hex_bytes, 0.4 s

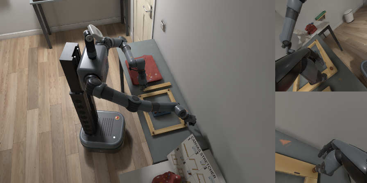R 426 1526 858, -1 100 0, 100 1 0, 14, tips 16 25 124, 25 67 125, 6 44 75, -13 40 66. L 53 1470 1162, 1 100 -1, -25 1 97, 15, tips 17 -25 124, 25 -68 125, 6 -44 75, -13 -40 67. Base. Camera 1575, 1 79 61, 100 -2 0

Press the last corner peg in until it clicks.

8087CB7F9800800800E5F800800800800800800800800800800800800800800800800800800D7F800800800800800800800800800800800800800800800
